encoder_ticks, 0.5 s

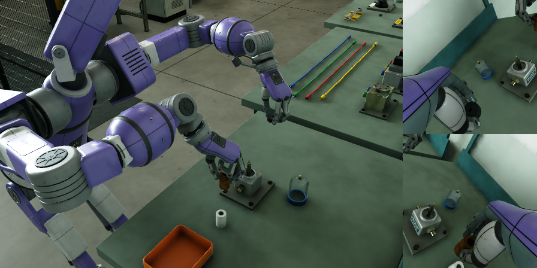R joints 131 21 -91 106 -113 73 -114, 521 60 142, 1 0 -100, 92 39 1, 19, tips 15 30 124, 24 64 126, 6 64 125, -10 43 55. L joints -29 102 68 100 101 -60 -5, 524 355 153, 0 0 -100, -90 44 0, 24, tips 15 -27 124, 24 -65 126, 6 -65 125, -10 -43 55. Torso joints 371. Base. Camera 865 -574 780, -44 69 -58, 85 53 -3
3543,2291,1015,3251,758,2882,755,19,15,30,124,24,64,126,6,64,125,-10,43,55,1722,3209,2820,3188,3194,1364,1986,24,15,-27,124,24,-65,126,6,-65,125,-10,-43,55,371,0,0,2048

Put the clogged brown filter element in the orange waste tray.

3526,2529,1004,3402,763,2840,674,4,16,41,121,23,58,124,6,58,123,-10,43,55,1718,3210,2817,3189,3192,1368,1986,9,17,-45,119,22,-54,123,6,-58,122,-10,-43,55,374,0,0,2048
